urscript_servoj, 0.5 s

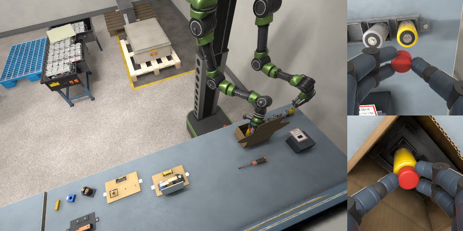R joints -22 17 87 -33 -87 -119, 574 -78 143, -5 3 -100, -73 68 6, 16, tips 0 -15 144, 12 19 147, -12 19 147. L joints 8 11 94 -37 -89 -115, 544 349 142, 0 0 -100, 23 97 0, 15, tips 0 15 145, 12 -17 147, -12 -18 147. Torso joints 783. Base. Camera 956 -722 1196, -56 17 -82, 38 92 -7
servoj([-0.3874, 0.2949, 1.5142, -0.5792, -1.5227, -2.0686]) # right
rq_move(222) # right
set_thumb([0.000, -0.015, 0.144]) # right
set_index([0.012, 0.019, 0.147]) # right
set_middle([-0.012, 0.019, 0.147]) # right
servoj([0.1328, 0.1924, 1.6432, -0.6420, -1.5494, -2.0116]) # left
rq_move(224) # left
set_thumb([0.000, 0.015, 0.145]) # left
set_index([0.012, -0.017, 0.147]) # left
set_middle([-0.012, -0.018, 0.147]) # left
set_torso([0.783])
set_base([0.000, 0.000, 0.0000])

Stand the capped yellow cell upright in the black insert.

servoj([-0.3738, 0.2988, 1.3940, -0.5579, -1.4340, -2.0223]) # right
rq_move(252) # right
set_thumb([0.000, -0.005, 0.141]) # right
set_index([0.012, 0.009, 0.144]) # right
set_middle([-0.012, 0.007, 0.143]) # right
rq_move(255) # left
set_thumb([0.000, 0.007, 0.143]) # left
set_index([0.012, -0.009, 0.145]) # left
set_middle([-0.012, -0.014, 0.146]) # left
set_base([0.000, 0.000, -0.0001])
